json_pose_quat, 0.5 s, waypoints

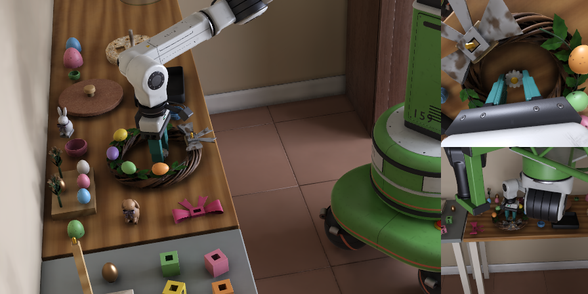R 848 -264 26, 0 1 -100, 85 52 0, 35. Base. Camera 1746 916 1117, -55 -59 -60, -69 72 -7
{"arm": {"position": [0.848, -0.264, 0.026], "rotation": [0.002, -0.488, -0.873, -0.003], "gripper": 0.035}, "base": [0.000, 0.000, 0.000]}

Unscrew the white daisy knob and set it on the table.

{"arm": {"position": [0.847, -0.264, 0.023], "rotation": [0.002, -0.486, -0.874, -0.003], "gripper": 0.050}, "base": [0.000, 0.000, 0.001]}
